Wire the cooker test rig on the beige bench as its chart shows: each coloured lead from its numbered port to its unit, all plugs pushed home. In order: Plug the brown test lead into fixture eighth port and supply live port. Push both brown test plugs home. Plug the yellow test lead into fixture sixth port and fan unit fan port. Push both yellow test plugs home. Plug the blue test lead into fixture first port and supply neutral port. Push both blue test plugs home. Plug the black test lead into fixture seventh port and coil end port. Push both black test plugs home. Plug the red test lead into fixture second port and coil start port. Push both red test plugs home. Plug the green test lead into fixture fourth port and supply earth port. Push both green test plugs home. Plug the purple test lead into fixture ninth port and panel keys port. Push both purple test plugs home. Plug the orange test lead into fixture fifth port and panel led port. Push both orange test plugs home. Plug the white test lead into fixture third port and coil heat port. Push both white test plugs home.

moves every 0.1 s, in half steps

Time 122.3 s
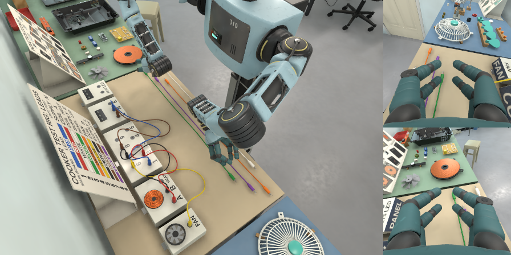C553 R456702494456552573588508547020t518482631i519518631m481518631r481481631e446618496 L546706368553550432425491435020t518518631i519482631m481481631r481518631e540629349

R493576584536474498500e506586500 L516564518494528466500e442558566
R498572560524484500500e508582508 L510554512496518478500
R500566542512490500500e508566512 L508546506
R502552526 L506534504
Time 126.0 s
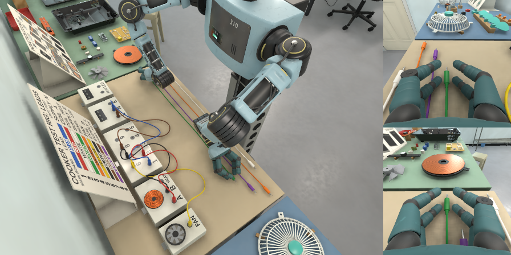C553 R452725509448542574582500557020t518482631i519518631m481517631r481482631e449640499 L551725364551542425417500444019t518518631i519482631m481482631r481518631e535643359

Rm500496501r500505500
Rt500506500i500495500r500506500 Lt500496500i500504500r500495500
Rt500506500i500495500m500494500r500507500 Lt500496500i500504500m500506500r500495500
Rt500506500i500495500m500494500r500506500 Lt500496500i500504500m500506500r500495500
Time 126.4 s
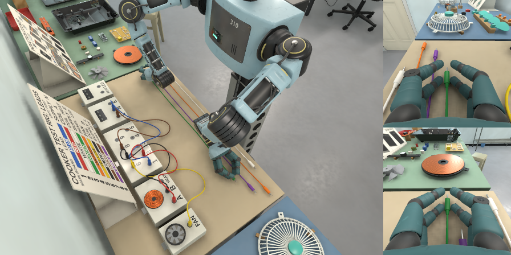C553 R452725509448542574582500557006t518490631i519512631m481515632r481487632e449640499 L551725364551542425417500444009t518513631i519487631m481485632r481513631e535643359

Rt500506500i500495500m500493500r500506500 Lt500496500i500504500m500506499r500495499
Rt500505500i500495500m500497499r500502499 Lt500496500i500504500m500507499r500494500
Ri500495500 Lt500496500i500504500m500503499r500499500
Rt500502498i500497498m500493497r500507497 Lt500495500i500504500
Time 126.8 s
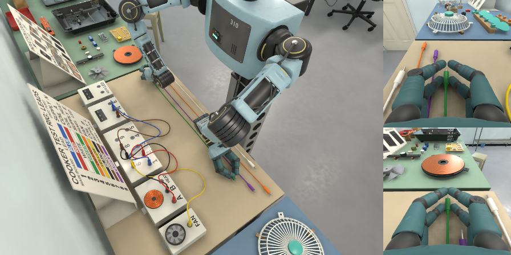C553 R452725509448542574582500557000t518495632i519508632m481514632r481488632e449640499 L551725364551542425417500444000t518508631i519491631m481485632r481510632e535643359

Rt500504497i500494496m500489496r500510496 Lt500496500i500504500
Lt500500499i500501500m500504499r500497499
Rr500509497 Lt500498498i500505498m500509497r500492497
Lt500497498i500506497m500510497r500491497
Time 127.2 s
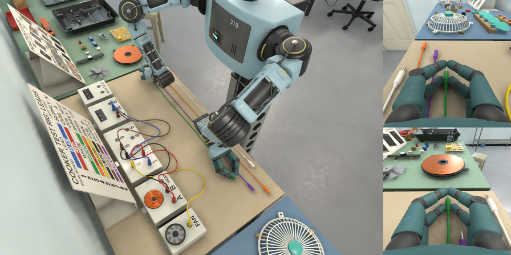C553 R452725509448542574582500557000t518495630i519508630m481514632r481490631e449640499 L551725364551542425417500444000t518506630i519493631m481485632r481509631e535643359

R500498498i500494498 L500496500m500510496
R500490498 L500490500
R502480498 L500478502
R504468498 L500468504
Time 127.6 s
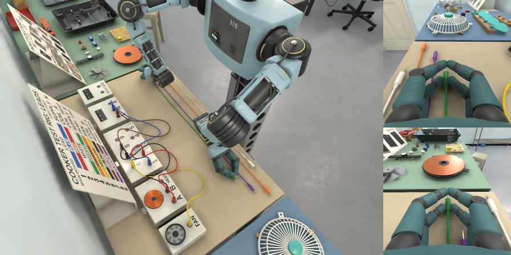C553 R451724508448542574582500557000t518495630i519508630m481513632r481490632e449639500 L551724364551542425417500444000t518506630i519493630m481486631r481509632e535642358

R506462498 L502462506m500509497
R506460498 L500460504
R504462498 L500464504
R502468498 L500470502
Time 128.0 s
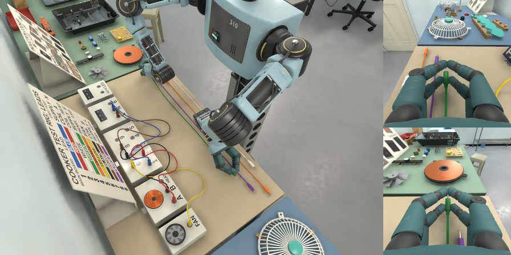C553 R452718508448542574582501558000t518495630i519508630m481513632r481490632e448635502 L550718365551542425417500444000t518506630i519493630m481486632r481509632e535638356

L502480500
R502490500
hold
hold
hold
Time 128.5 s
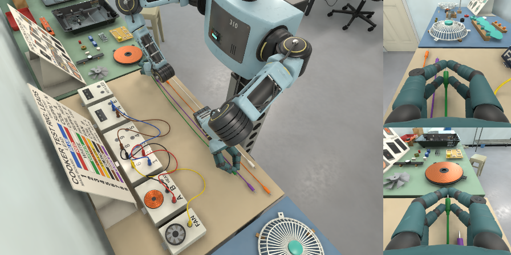C553 R452716508448542574582500557000t518495630i519508630m481513632r481490632e447634502 L550716365551542425417500444000t518506630i519493630m481486632r481509632e535637355

R500492500 L500492500
R500484498 L498482500
R496472496498502500500 L492464498502500502500
R494460494494504502500 L486448498502498506500
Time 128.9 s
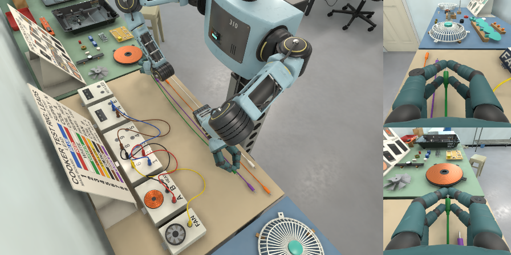C553 R452713508448543574582501557000t518495630i519508630m481513632r481490632e447632503 L550712364551543425417500444000t518506630i519493630m481486632r481509632e535635355

R488444490484510504500 L474428500504492514500
R486432484474516506500 L462416504506486524500
R480420476460526508500 L444406512510478538500
R478412470450534510500 L428404521514472548500
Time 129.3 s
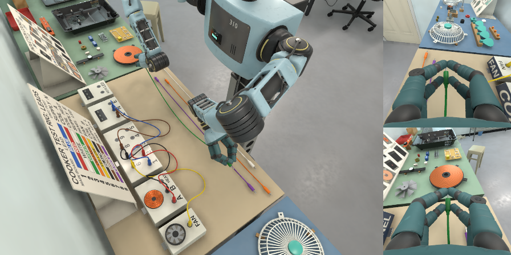C553 R449703505454553571587511548000t518495630i519508630m481513632r481490632e446623511 L543700366549553431423491437000t518506630i519493630m481486632r481509632e538624350

R474412460440538512500 L412408531518466558500
R472414452436542512500 L402418539518464562500
R470424440434544514500 L392432545518462564500
R467432432432544515500 L386444551520462566500
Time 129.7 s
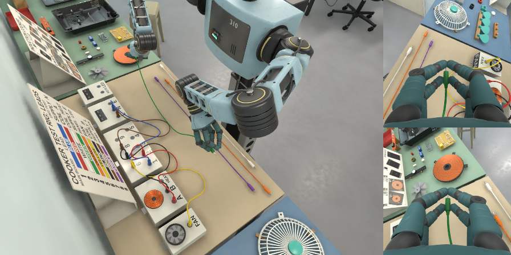C553 R445690496465573559594529520000t518495630i519508630m481513632r481490632e451614529 L527687372540575447443475422000t518506630i519493630m481486632r481509632e544613346

R465444424432544515500 L382456555520462566500
R465454418432544515500 L378468559520462566500
R465466412432544515500 L376478561520462566500e486486510
R465478406430544515500 L374488563523462568500
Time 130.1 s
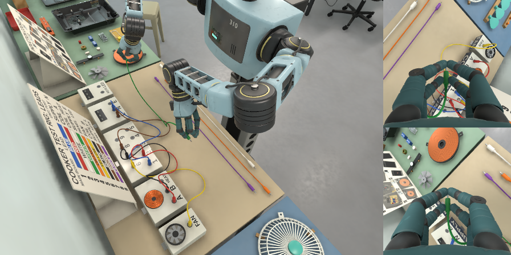C553 R439684483471589536592537484000t518495630i519508630m481513632r481490632e455612536 L507683381520590462470468410000t518506630i519493630m481486632r481509632e543610347

R465490402430544515500 L372498563523462568500
R465504400430544513500e498500498 L370508565523462570500
R463518400430544513500e496504496 L370518565523462570500
R463532402428542515500 L370528563523464570500
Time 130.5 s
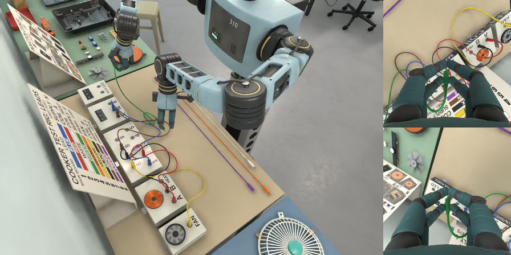C553 R433685467470595509581530449000t518495630i519508630m481513632r481490632e455612536 L486685391492596473501473404000t518506630i519493630m481486632r481509632e538611350

R465544408428542515500 L376540559523464568500
R469554418430542515500 L384548553523464568500
R473560432436538512500 L398556543520468562500
R480560446446532510500 L414560533518474554500e492606516
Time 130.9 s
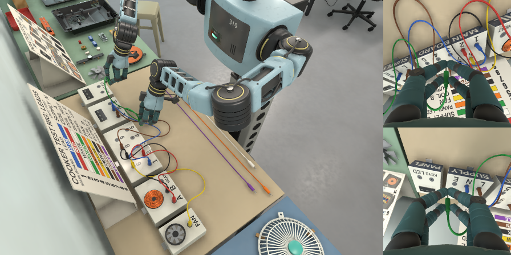C553 R427693453461591483564513425000t518495630i519508630m481513632r481490632e454616534 L466692399465591478527488404000t518506630i519493630m481486632r481509632e533618354

R486556462458524506500 L436558520514480542500e506616510
R490548472470516504500 L454554508510486530500e514612510
R494538482 L472544500e514582510
R496528490 L484534496502496510500e512558508
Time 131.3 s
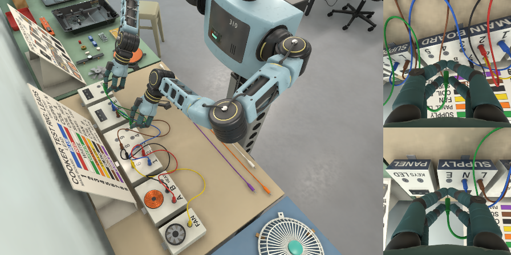C553 R425701448457586473557502418000t518495630i519508630m481512632r481490632e453620533 L458700401453586480535497406000t518506630i519493630m481487632r481509632e533634356

hold
L498512498
hold
R504500500500500502500
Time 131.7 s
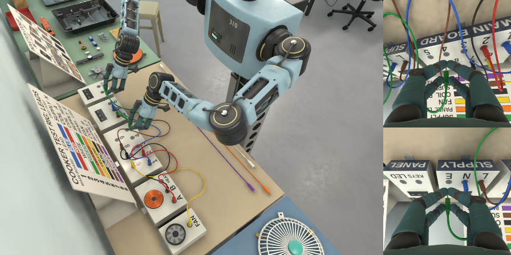C553 R424702448457586472557501418000t518495630i519508630m481512632r481490632e453621532 L457702401452585480535498406000t518506630i519493630m481487632r481509632e534639357

hold
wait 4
L504498498
hold
hold
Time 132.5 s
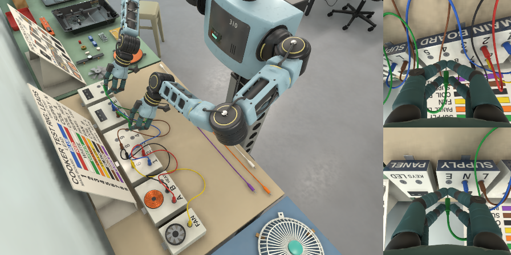C553 R425702448457586472557502418000t518495630i519508630m481512632r481490632e453621532 L457702401452585480535498406000t518506630i519493630m481487632r481509632e534639357

hold
R502508498 L504510500
R502520498500500498500 L504520498502500500500
R504530496 L502530498
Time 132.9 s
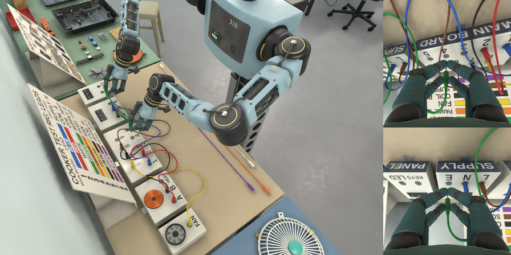C553 R424704448457586472557502418000t518495630i519508630m481512632r481490632e452621532 L458704401452586480535498406000t518506630i519493630m481487632r481509632e535639357

R504532496 L502534498504498500500
R504534496500500498500 L502536498
R504532498 L502534498
R504522498500500498500 L502524500502500500500
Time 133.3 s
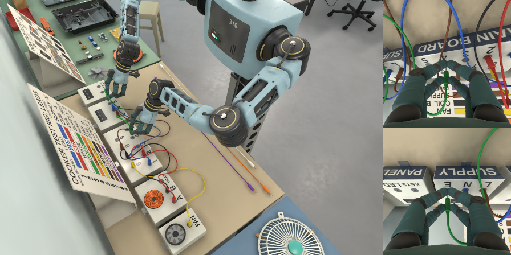C553 R425710448458586472557501418000t518495630i519508630m481512632r481490632e452623529 L457710400452586481536499407000t518506630i519493630m481487632r481509632e535642358

hold
L504504500
hold
hold
R502502502 L502500500
